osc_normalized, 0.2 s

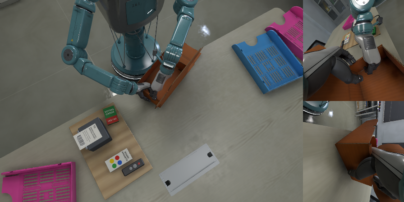R 599 -235 770, 60 10 -79, -28 96 -9, 5, tips 15 38 123, 21 59 124, 4 58 123. L 605 -198 848, 0 -1 -100, -49 87 0, 50, tips 15 -14 125, 21 -79 125, 4 -79 125. Base. Camera 902 -425 1744, -28 18 -94, 55 84 0

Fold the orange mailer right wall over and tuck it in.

[0.000, 0.000, 0.000, 0.000, 0.000, 0.000, 1.00, 0.000, 0.000, 0.000, 0.000, 0.000, 0.000, 0.000, 0.000, 0.000, 0.000, 0.001, -0.050, 0.000, 0.000, 0.000, -0.04, 0.000, 0.000, 0.000, 0.000, 0.000, 0.000, 0.000, 0.000, 0.000, 0.000, 0.000, 0.000]
